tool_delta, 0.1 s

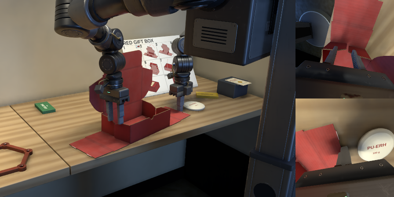R 167 576 1501, 1 100 1, 69 -1 72, 0. L -99 509 1197, 6 100 -6, -72 8 68, 44. Base. Camera 590, 1 33 94, 100 -4 0

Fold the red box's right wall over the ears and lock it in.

R501492490502500500501 L502500509500500500502
